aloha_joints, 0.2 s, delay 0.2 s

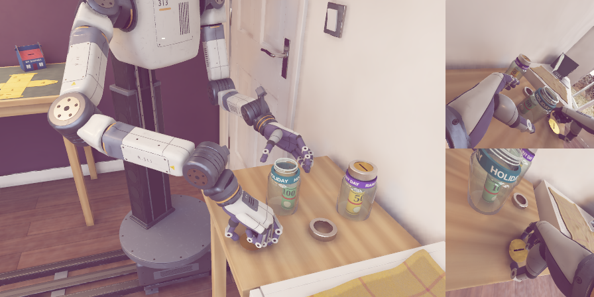R joints 43 41 -46 70 66 -53 -17, 650 -301 7, -3 -2 -100, 87 50 -4, 39, tips 15 10 116, 15 84 116, 6 43 74, -9 40 66, -21 39 60. L joints 11 -2 -31 92 -12 -27 95, 600 -83 89, 44 -84 -31, -89 -46 0, 96, tips 15 10 123, 21 -104 124, 4 -104 125, -13 -105 122, -28 -103 103. Torso joints 719. Camera 941 -765 557, -54 67 -50, 78 63 0
[0.186, -0.035, -0.542, 1.602, -0.212, -0.477, 1.655, 1.00, 0.015, 0.010, 0.123, 0.021, -0.104, 0.124, 0.004, -0.104, 0.125, -0.013, -0.105, 0.122, -0.028, -0.103, 0.103, 0.757, 0.716, -0.800, 1.218, 1.145, -0.920, -0.299, 0.41, 0.015, 0.010, 0.116, 0.015, 0.084, 0.116, 0.006, 0.043, 0.074, -0.009, 0.040, 0.066, -0.021, 0.039, 0.060, 0.719]

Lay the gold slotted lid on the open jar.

[0.189, -0.036, -0.542, 1.597, -0.211, -0.476, 1.655, 1.00, 0.015, 0.010, 0.123, 0.021, -0.104, 0.124, 0.004, -0.104, 0.125, -0.013, -0.105, 0.122, -0.028, -0.103, 0.103, 0.754, 0.707, -0.801, 1.198, 1.147, -0.911, -0.313, 0.42, 0.014, 0.009, 0.116, 0.014, 0.085, 0.117, 0.006, 0.043, 0.074, -0.009, 0.040, 0.066, -0.021, 0.039, 0.060, 0.719]
